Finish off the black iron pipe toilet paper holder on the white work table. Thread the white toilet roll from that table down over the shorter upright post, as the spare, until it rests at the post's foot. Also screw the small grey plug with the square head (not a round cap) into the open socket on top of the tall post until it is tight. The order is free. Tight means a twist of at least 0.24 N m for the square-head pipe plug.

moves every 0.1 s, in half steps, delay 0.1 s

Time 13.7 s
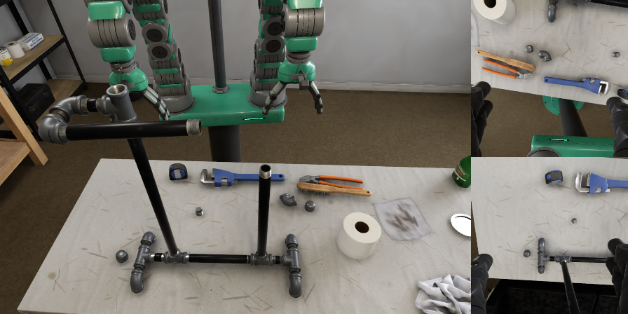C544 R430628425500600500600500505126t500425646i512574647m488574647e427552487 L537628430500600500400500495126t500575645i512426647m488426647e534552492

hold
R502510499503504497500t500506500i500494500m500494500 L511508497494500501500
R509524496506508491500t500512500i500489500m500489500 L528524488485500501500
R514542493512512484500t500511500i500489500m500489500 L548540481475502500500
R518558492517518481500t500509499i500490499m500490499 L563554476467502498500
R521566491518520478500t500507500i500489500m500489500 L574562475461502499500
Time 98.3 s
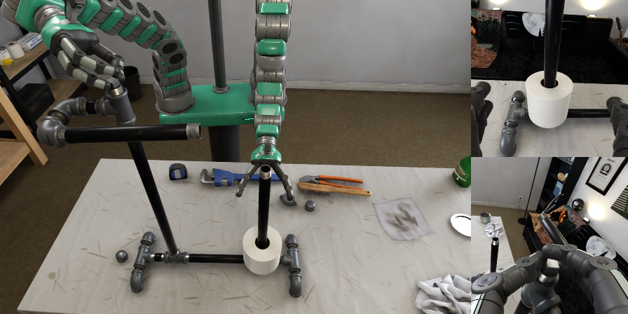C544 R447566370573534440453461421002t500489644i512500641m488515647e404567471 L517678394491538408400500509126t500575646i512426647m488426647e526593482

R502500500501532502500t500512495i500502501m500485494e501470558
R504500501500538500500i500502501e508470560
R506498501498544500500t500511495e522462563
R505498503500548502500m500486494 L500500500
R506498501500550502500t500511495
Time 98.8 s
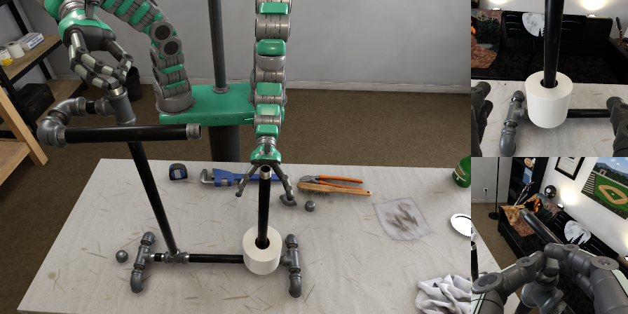C544 R447566370553534422432462437003t500489645i512502642m488515647e404558486 L517678394491538408400500509126t500575646i512426647m488426647e526593482

R504498501500548500500
R504500501500548498500e609470532
R504500499500548498500e616484522
R504500499500548500500e622496513
R502498499500548500500
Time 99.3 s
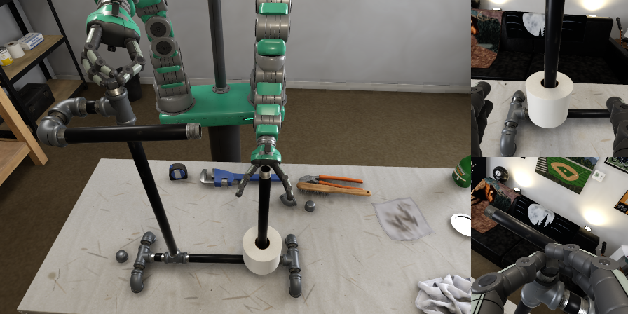C544 R448566369511535407411461475003t500488645i512503642m488514647e429549497 L517678394492538408400500509126t500575646i512426647m488426647e526593482

R502500499500548500500
R505500497500548500500t500513494
R505500497500548500500
R503502497500548500500
R503502497500546500500
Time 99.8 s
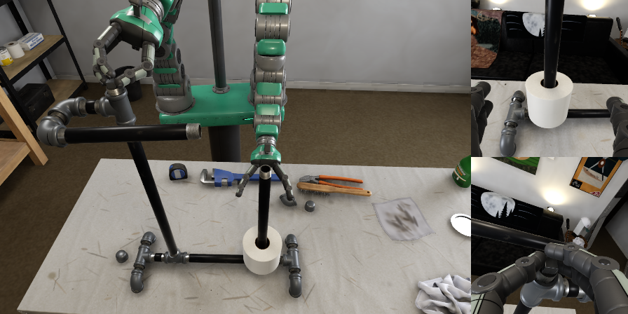C544 R448566369472534410409460513004t500488645i512503642m488514646e457555493 L517678394492538408400500509126t500575646i512426647m488426647e525593482

R503500497500540500500e531542431
R501500496500536500500e523538429
Rt500507497m500492497e514526452
R498500501500498498500t500501500m500499500 L500500500
R495500505500478500500t500498500i500501500m500499500e482472549
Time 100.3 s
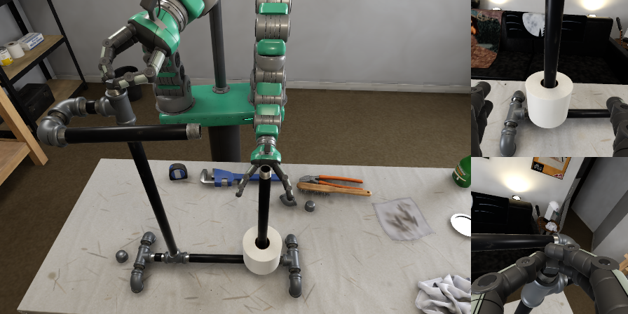C544 R448567368445534424418460541003t500489644i512503642m488515647e466566477 L517678394492538408400500509126t500575646i512426647m488426647e525593482

R493500504500466500500t500498500i500502500m500501500e474464566
R493498504500460500500t500498499i500503500m500502499e465458568
R493498504500456498500t500498500i500504501m500503500e452450564
R497498505500454498500t500494500i500510502m500505500
R495500505500454498500t500493501i500512503m500503500
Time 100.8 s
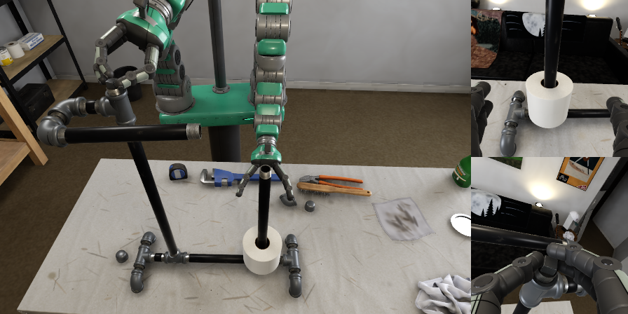C544 R448567369465534413411460521009t500485645i512505642m488516646e460557491 L517678394491538408400500509126t500575646i512426647m488426647e526593482

R497498505500454498500t500493501i500511503
R497500505500454498500t500496500i500507502
R498500501500454500500t500499500i500504501
R496500501498454500500t500501500
R496502501500456500500
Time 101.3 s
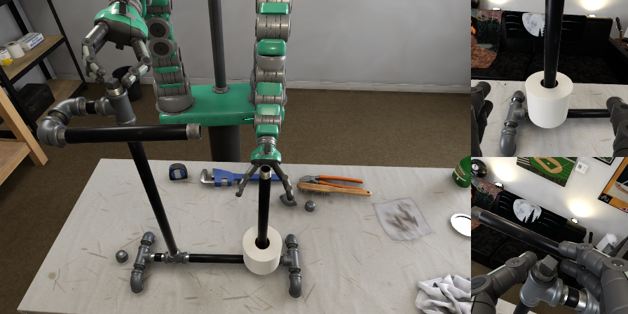C544 R447566370501535406409461484025t500477645i512518646m488520646e435549497 L517678394491538408400500509126t500575646i512426647m488426647e526593482

R496500501500456500500t500501500
R496500501500456500500
R494500499500456500500
R494500499500456500500
R495502497500458500500t500506500i500495500
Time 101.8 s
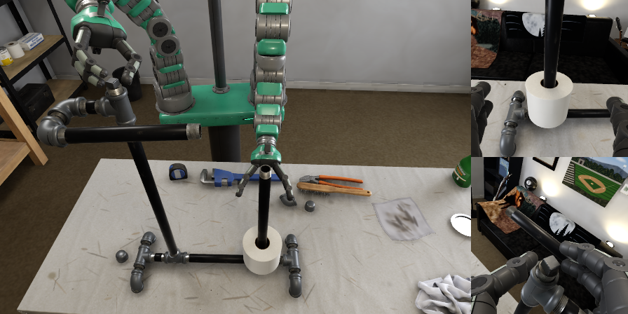C544 R447566370541535416424461447025t500478645i512519646m488520647e407556490 L517678394491538408400500509126t500575646i512426647m488426647e526593482

R495502497500460500500t500508500i500494501
R497502497500464500500t500508497i500495498m500493498e509536438
R499498498500472500500t500502500i500498500m500496500e515526446
R497498497500480500500t500499500i500496500m500496500e516526450
R500496498500482500500t500497501i500498501m500502501e521532447
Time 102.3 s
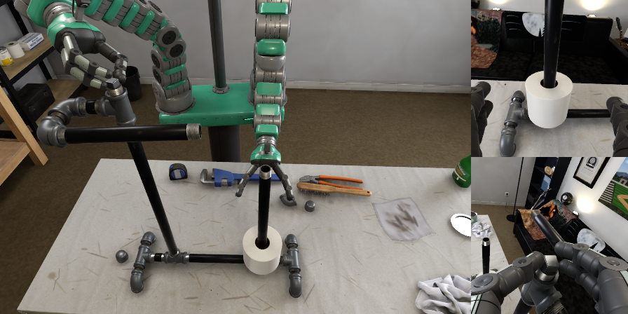C544 R446567370565534432444461427013t500486644i512514646m488518646e404566475 L517678394491538408400500509126t500575646i512426647m488426647e526593482

R500500498500482500500t500501500i500499500m500499500e518538443
R500498500500488500500t500513496i500493497m500490497e513532454
R502500500500500500500t500523490i500485493m500482493e514510493
R504500501500512500500t500525486i500482491m500479490e513488530
R502500500500518498500t500520488i500488494m500479491e502474550
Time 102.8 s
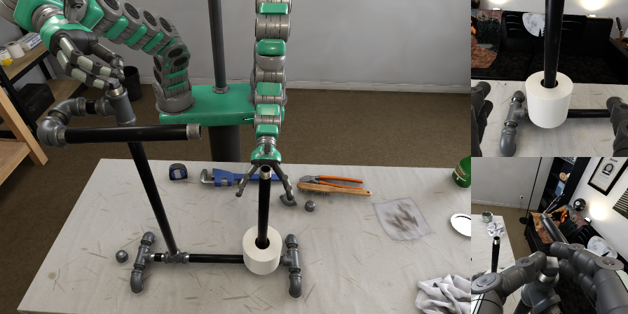C544 R447566370573535441453461420005t500489644i512506644m488516646e409572465 L517678394492538408400500509126t500575646i512426647m488426647e526593482

R500500500500520500500t500519490i500494498m500478491e484470556 L500500500
R500500498500522500500t500515493i500499500m500481492
R500500500500526502500t500512495i500501502m500483494
R500500502500528502500t500514493i500499500m500482493
R501500502500530500500t500516492m500481493e488480542
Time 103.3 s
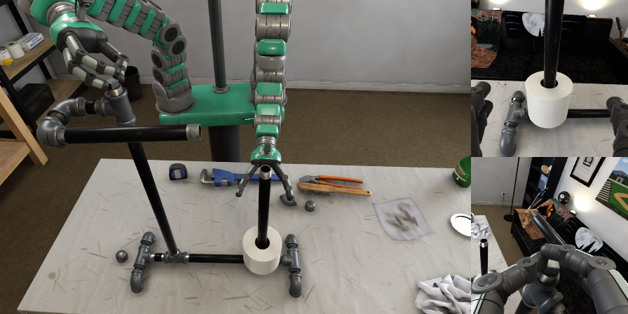C544 R447567370563534430442462428000t500490644i512499641m488516646e405565479 L517678394491538408400500509126t500575646i512426647m488426647e526593482

R504500501500536500500t500515493
R504496501500540500500t500514494i500499500m500482493
R504498501500544502500t500512495i500501501m500485494 L500500500
R502498500500546500500t500511495i500502501m500486495
R504500501500544500500t500511495m500487495
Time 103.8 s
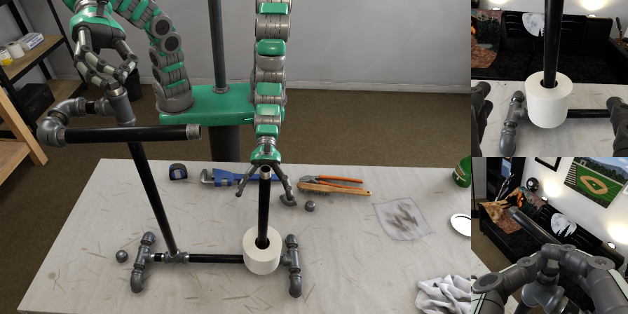C544 R447566370535534413421461453001t500489644i512499642m488515647e408557490 L517678394491538408400500509126t500575646i512426647m488426647e526593482

R504502501500544500500t500510496i500503501m500488496
R502500499500544500500t500507497i500504501m500489496
R502502499500544498500t500508497i500503501m500488496
R502502499500544498500m500489496
R503502497500544500500t500509496
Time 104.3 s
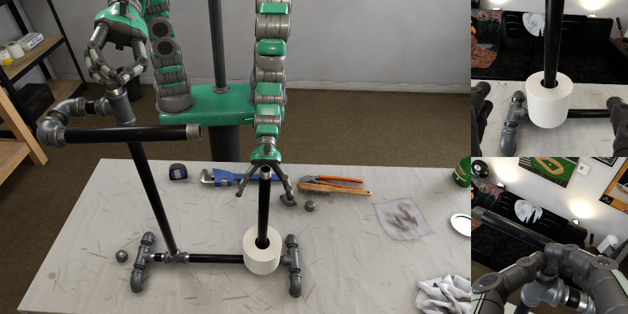C544 R448566369499534406409461487004t500488645i512503643m488515647e435549497 L517678394492538408400500509126t500575646i512426647m488426647e526593482

R503504497500544500500
R503502497500546500500
R501502496500546500500
R501502496500544500500t500505498m500494498
R503502497500542500500t500501500m500499500
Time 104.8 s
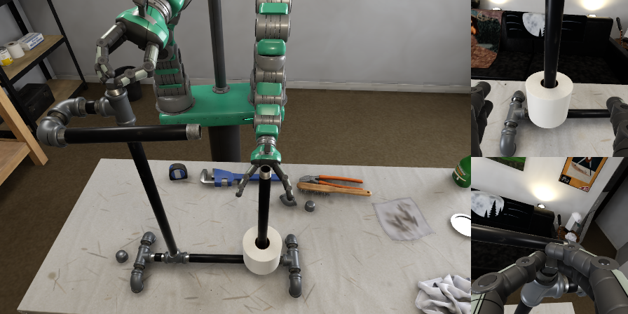C544 R448566369467534412410461519004t500488645i512504643m488515647e460556490 L517678394492538408400500509126t500575646i512426647m488426647e526593482

R501502496500538500500t500499500i500501500m500501500e540546427
R499502498502524500500t500499500i500502500m500501500
R498502500502510500500t500499499i500503500m500502499
Rt500498500i500503501m500502500
Rt500494500i500510502m500506500
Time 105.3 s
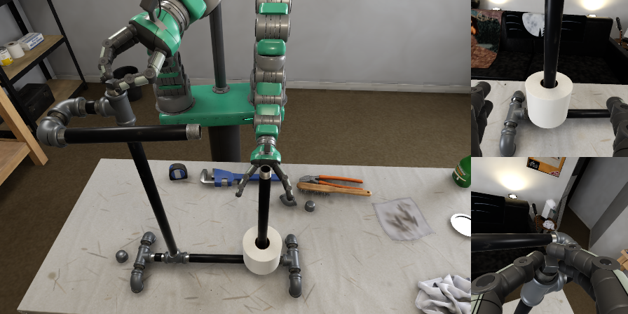C544 R448567369443535425419461544009t500485646i512505643m488516647e468564477 L517678394492538408400500509126t500575646i512426647m488426647e526593482

Rt500493500i500512502m500504500
Rt500493500i500511502m500502500
Rt500498500
R500500498500488500500i500504501
R499500498500474500500
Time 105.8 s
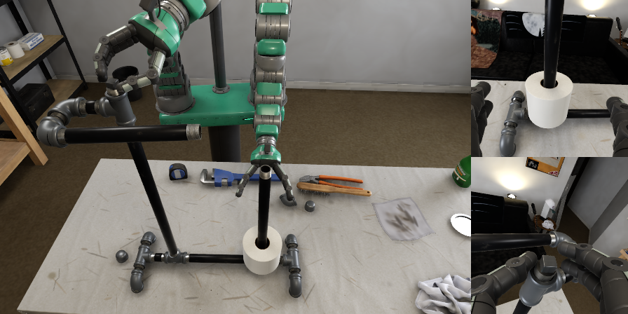C544 R448567369443535426419461544025t500477646i512518646m488521647e468565477 L517678394492538408400500509126t500575646i512426647m488426647e526593482

R495496503500462500500t500501500
R497500503500456500500
R495498505499452498500
R497502503500450498500
R496500507500452498500
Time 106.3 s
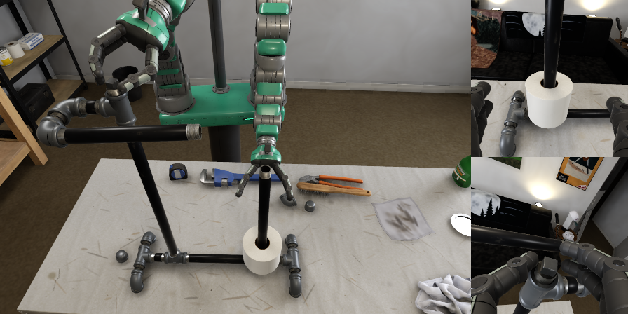C544 R448566368468534412410460517025t500478646i512520646m488520647e456554491 L517678394491538408400500509126t500575646i512426647m488426647e526593482

R497500503500452498500
R495498503500452498500
R495502503500450500500
R498504501500452500500e380514488
R496500501500452500500e390528478
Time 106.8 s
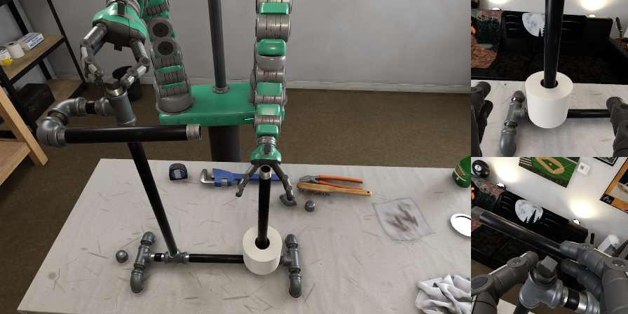C544 R447566369507535406410461479025t500479645i512520646m488520647e428549495 L517678394491538408400500509126t500575646i512426647m488426647e526593482

R494496501500452500500
R494498499498452500500
R494504499500456500500
R495504497500458500500
R497502497500462500500t500503500i500497500m500496500e496532448
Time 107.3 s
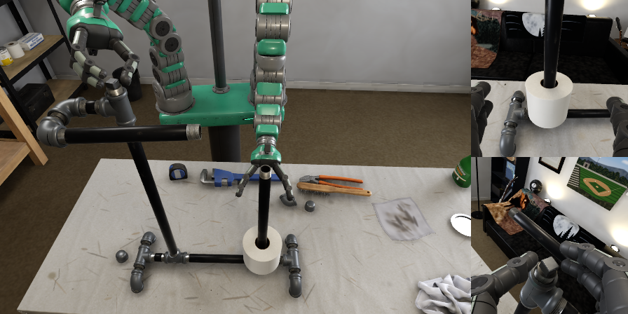C544 R447567369545534418427462444025t500479645i512520646m488520647e404560487 L517678394491538408400500509126t500575646i512426647m488426647e526593482

R497500497500470502500t500505500i500492500m500495500e509522455
R498496500500478502500t500505500i500496500m500495500e516516461
R500498500500480500500t500505500i500496500m500494500e520520460
R498498500500482500500t500500499i500496500m500494500e524528452
R499500498500482500500t500505498i500496499m500495498e528534445
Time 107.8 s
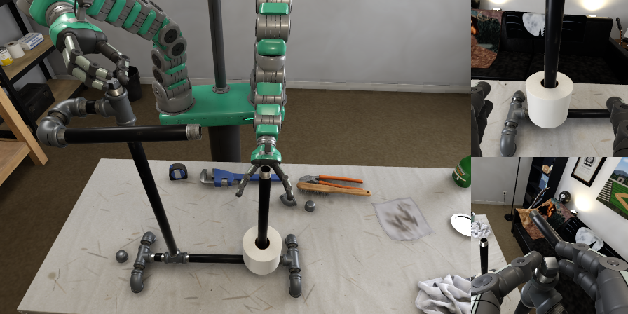C544 R447567369565534432443462427015t500483646i512515646m488516647e406566475 L517678394492538408400500509126t500575646i512426647m488426647e526593482

R500496500498482500500t500515494i500490496m500489495e515532446
R500498500500482500500t500524488i500484492m500482491e496530448
R499500498500482500500t500524487i500484492m500479489e482528446
R499498498500482500500t500521489i500489495m500477489e472528446
R498500500500482498500t500519490i500496499m500478490e464522454
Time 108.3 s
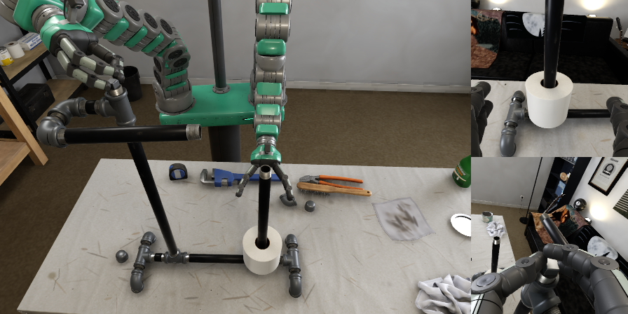C544 R447566369574535443456461419001t500489643i512499640m488514647e408574462 L517678394492538408400500509126t500575646i512426647m488426647e526593482

R497498497500494498500t500518491i500499500e475496492
R499500498500506498500t500517492m500479491e493466537
R500500500500514498500t500516492i500499500m500480492e495448563
R501500502500518500500i500500501m500481492
R501500502500520502500t500515493i500501500
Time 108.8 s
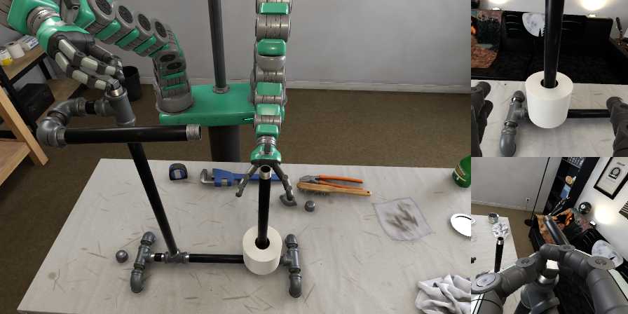C544 R447567369576534445457462418000t500489644i512498640m488514646e403571463 L517678394491538408400500509126t500575646i512426647m488426647e526593482

R502500500500524502500i500501500m500482492
R502500500500530500500t500513494i500501500m500482493
R501500502500536500500i500501501m500483493
R503500503500540500500
R503500503500544500500
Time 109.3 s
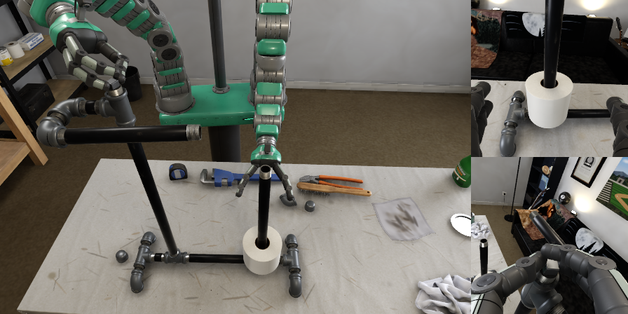C544 R447567369561534429440461430001t500489644i512499641m488515647e403559480 L517678394491538408400500509126t500575646i512426647m488426647e526593482

R506500501500546500500
R506500501501548502500t500513494i500501500
R504500501502548500500t500512495
R504500499500548500500e610484531
R504500499500546500500e612496521
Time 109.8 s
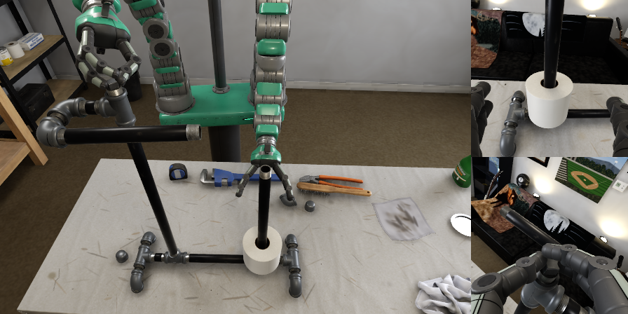C544 R448566369531535412419461456002t500489644i512500641m488515647e422549494 L517678394492538408400500509126t500575646i512426647m488426647e526593482

R504500499500546500500e617508512
R504500499500546500500
R504500499500548500500m500484494
R505500497500548500500m500485494
R505502497500546500500i500501501
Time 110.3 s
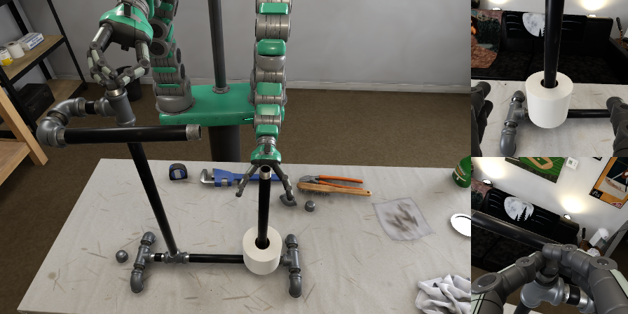C544 R448566369489535407408461496002t500488645i512500641m488514647e451553496 L517678394492538408400500509126t500575646i512426647m488426647e526593482

R505504497500544500500t500512495
R503504497500542500500e527540439
R503500497500536498500t500511495m500485494e513530439
R501500496500526498500t500510496i500501501
R500500498500522500500t500509497m500486495 L500500500
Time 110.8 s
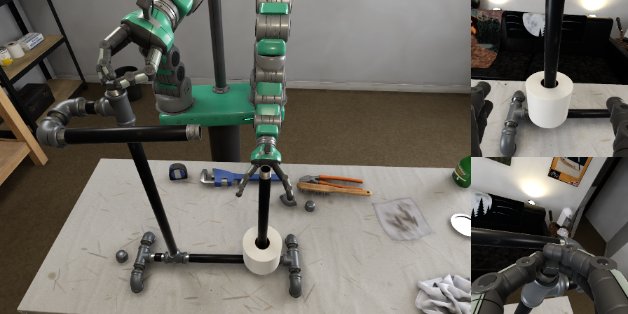C544 R448567368458534416413460528002t500489644i512501642m488515647e463564483 L517678394492538408400500509126t500575646i512426647m488426647e526593482

R499500498500520500500t500509496e501536443
R498500500500518500500t500507497m500489496e504534448
R498500500500504500500t500502499m500496499e499508487
R498500500500490500500t500499500m500500499e493482529
R495500503500482500500i500501500m500501500e495464556
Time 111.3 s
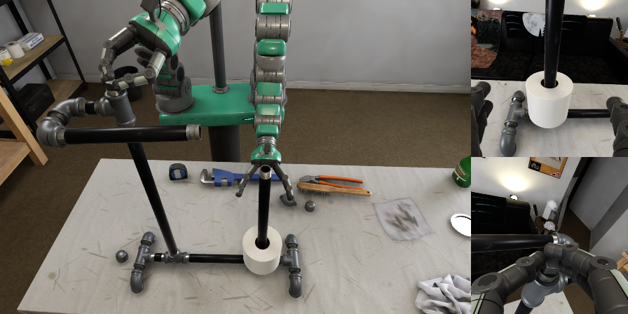C544 R448567368445534424418461542003t500488645i512502643m488515647e463571472 L517678394492538408400500509126t500575646i512426647m488426647e526593482

R495500503500480498500t500498500i500502500m500502500e496464559
R497500503500472498500t500498500i500503500m500502500e495464563
R497498503500464498500t500494500i500509501m500505500e490462568
R493496504500460498500t500492500i500513502e480458565
R495496505500456498500t500492500i500513502m500502499e464454557
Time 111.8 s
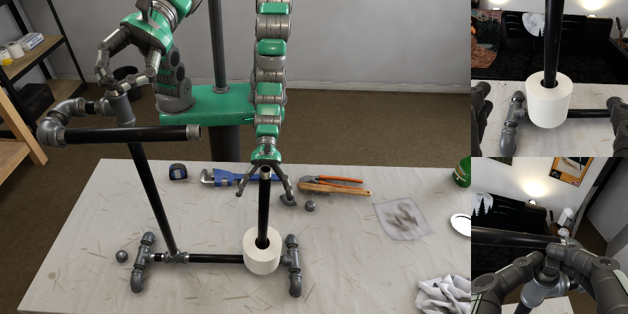C544 R448567368459534416412460527009t500485645i512504643m488518647e462563487 L517678394491538408400500509126t500575646i512426647m488426647e526593482

R496494507498454500500i500509502
R495498505500454500500t500499501i500505502
R495500503500456500500t500501500i500503501
R497500503500456498500t500502500
R498498501500456500500
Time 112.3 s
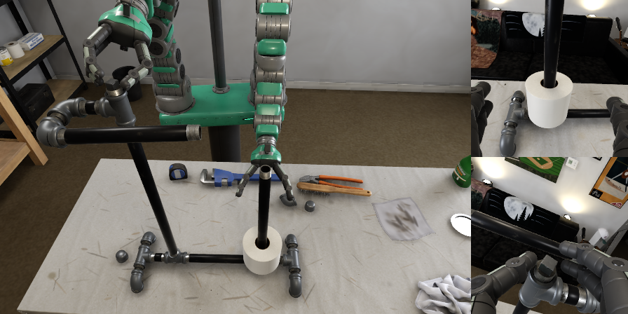C544 R447567369497535406409461488025t500477645i512519646m488520646e446551497 L517678394491538408400500509126t500575646i512426647m488426647e526593482

R496504501500456500500
R496502501500456500500
R496500499500456500500
R494500499500456500500
R493500496500456500500
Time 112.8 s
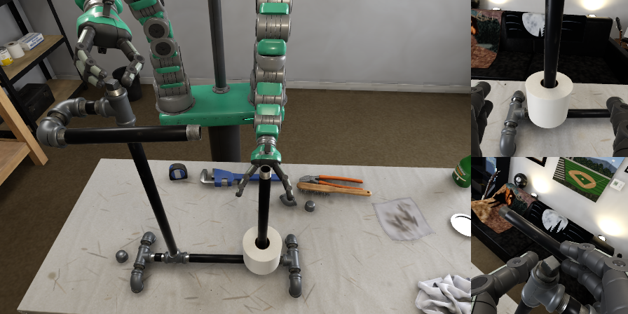C544 R448566369530535411418461458025t500479645i512520646m488521646e416551493 L517678394491538408400500509126t500575646i512426647m488426647e526593482

R495500497500456500500t500505500i500495500m500501500
R495500497500456500500t500510500i500491500
R494498499500460500500t500506498i500496499m500495499
R497500497500466500500t500501500i500499500m500498500e494538433
R497498497498470500500i500497500m500493500e499536434
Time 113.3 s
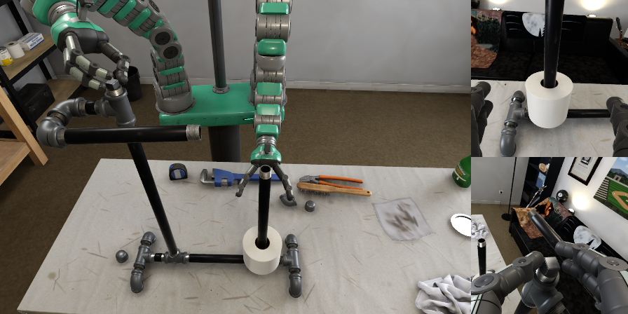C544 R447567369564535431443462427015t500485645i512514646m488521646e403562477 L517678394491538408400500509126t500575646i512426647m488426647e526593482

R499500498498480500500t500498501i500497501m500497501e499524454
R502498500500502500500i500496500m500496500e499494506
R504496501500520500500i500498500m500499500e501470546
R503498503500528500500t500510496i500493497m500493497e503466563
R505500503500536500500t500520491i500487494m500485494e508462568
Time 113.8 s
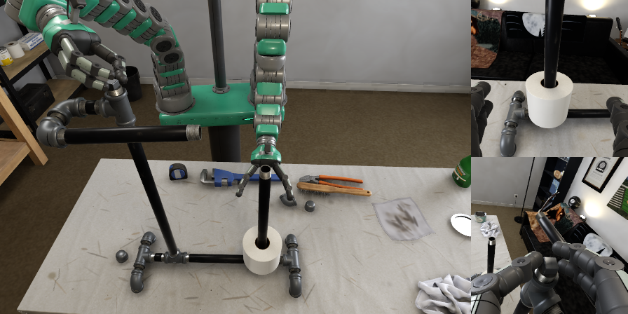C544 R447567369569534436448461424013t500483645i512511646m488516647e403564473 L517678394492538408400500509126t500575646i512426647m488426647e526593482

R505500503500542500500t500527485i500481490m500479490e520454571
R503496505500544502500t500523488i500486493m500479491
R501498502500546502500t500520489m500478490
R501496502500546500500t500518491i500496499m500478491
R501496502500546500500t500517492i500497499m500479491
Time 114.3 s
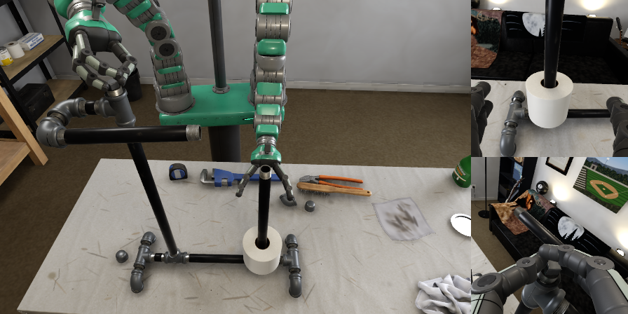C544 R448567369543535416426461446000t500490643i512497640m488516646e410554489 L517678394492538408400500509126t500575646i512426647m488426647e526593482

R502496500500544500500t500516492i500498499
R502496500500544500500t500516493m500480492
R502498500500546500500t500515493i500499500m500482493
R502498500500546500500t500514493i500500501m500484493
R504498501500544500500t500514494i500501501m500486494
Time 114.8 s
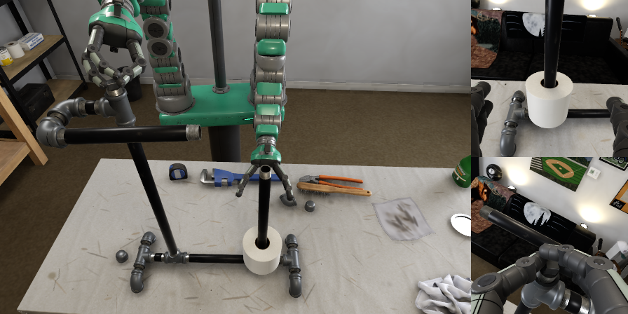C544 R448567369507535406410461479000t500488644i512497641m488514647e438549497 L517678394492538408400500509126t500575646i512426647m488426647e526593482

R504498499500544500500t500512495i500502501m500488495
R504498499500544502500t500511495i500503501m500489495
R505502497500544502500t500510496m500489496
R505502497500542500500i500503501m500490496
R503502497500538500500t500508497m500492497e513536437
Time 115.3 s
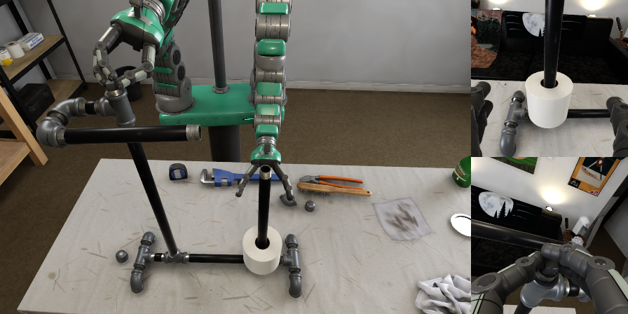C544 R448567368471534411409461515002t500488645i512500642m488514647e460560491 L517678394492538408400500509126t500575646i512426647m488426647e526593482

R500500498500530500500t500503499i500499500m500496499e504528441
R502500499500524500500t500499500m500500499e500526447
R500498500500520500500t500498500i500500499m500500499e499532446 L500500500
R500500498500518500500t500498500i500502500m500501500e500538440
R500500498500518500500t500498500i500503500m500502500e506540442
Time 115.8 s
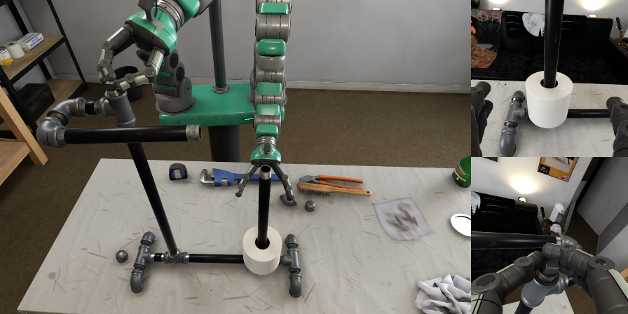C544 R448567368450534420415461536005t500486645i512500643m488516647e462568477 L517678394492538408400500509126t500575646i512426647m488426647e526593482

Rt500495500i500508501m500505500e508530459
R498504500t500493500i500514503m500506500
Rt500492500i500515503m500503500
Rt500497500i500511503
Rt500501500i500507502m500499500
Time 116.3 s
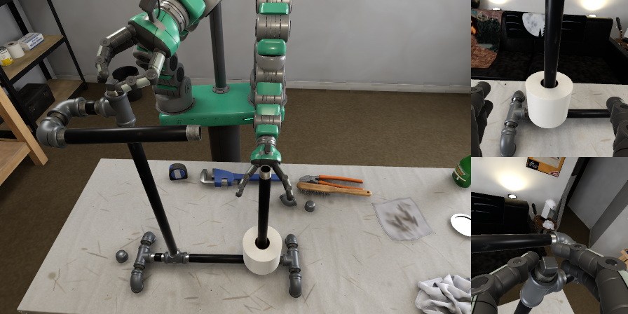C544 R448567368443535425419461544022t500478645i512513645m488521647e462574469 L517678394492538408400500509126t500575646i512426647m488426647e526593482

R500498500500492500500t500502500
R500498500500484500500e479478536
R498498501500480500500e482472551
R500506500502480500500i500501500e497470557
R498502501500478500500e507466563
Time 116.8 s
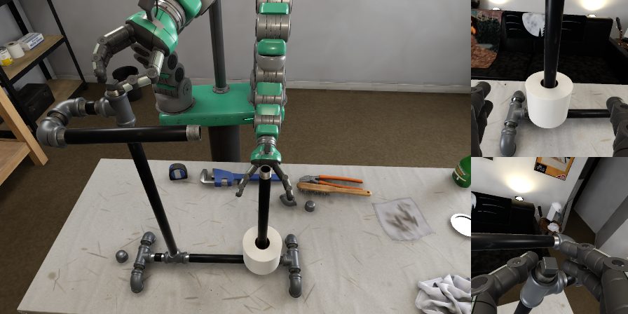C544 R448567368448534422416461538024t500479645i512519647m488520647e460570475 L517678394491538408400500509126t500575646i512426647m488426647e526593482

R498498501500472498500e511466566
R495498503500468498500e505468563
R495498505499464498500e498470559
R495492505498458500500
R493494504498454500500
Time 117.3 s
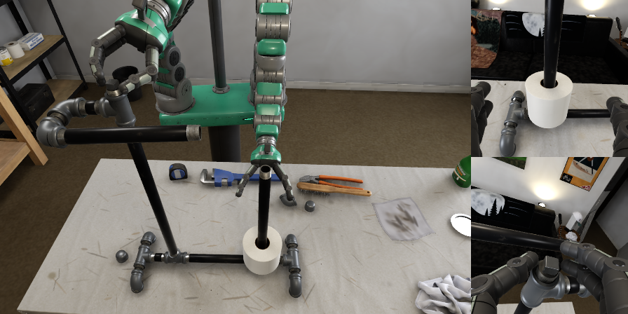C544 R448567368470535411409461515025t500479645i512520647m488520647e460563490 L517678394491538408400500509126t500575646i512426647m488426647e526593482

R495498503500452500500
R495502503500452500500
R498504501500452500500e392464505
R498502501500452500500e388478494
R494498501500454502500
